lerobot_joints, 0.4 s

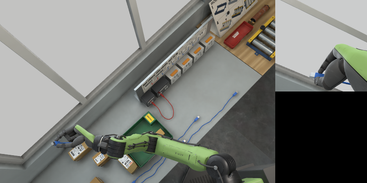R joints 61 35 103 -73 116, 642 -427 743, 98 12 17, 13 -99 -7, 3, tips 16 34 124, 16 59 125, 6 45 63, -10 43 55. Torso joints 809. Base. Camera 256 -183 1621, 4 -36 -93, -95 28 -15
{"j1.pos": 60.9, "j2.pos": 35.2, "j3.pos": 103.0, "j4.pos": -72.9, "j5.pos": 115.8, "grip.pos": 4, "thumb_x.pos": 16.5, "thumb_y.pos": 33.5, "thumb_z.pos": 124.0, "index_x.pos": 15.7, "index_y.pos": 59.1, "index_z.pos": 125.5, "middle_x.pos": 6.3, "middle_y.pos": 44.7, "middle_z.pos": 62.6, "ring_x.pos": -10.0, "ring_y.pos": 42.9, "ring_z.pos": 55.4, "t1.pos": 808.5, "forward.pos": 0.0, "left.pos": 0.0, "turn_left.pos": 0.0}

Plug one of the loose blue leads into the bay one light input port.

{"j1.pos": 61.0, "j2.pos": 34.8, "j3.pos": 103.0, "j4.pos": -73.0, "j5.pos": 115.5, "grip.pos": 0, "thumb_x.pos": 16.7, "thumb_y.pos": 43.9, "thumb_z.pos": 120.9, "index_x.pos": 17.5, "index_y.pos": 49.7, "index_z.pos": 122.5, "middle_x.pos": 6.3, "middle_y.pos": 44.8, "middle_z.pos": 62.5, "ring_x.pos": -10.0, "ring_y.pos": 42.7, "ring_z.pos": 55.5, "t1.pos": 808.5, "forward.pos": 0.0, "left.pos": 0.0, "turn_left.pos": 2.1}
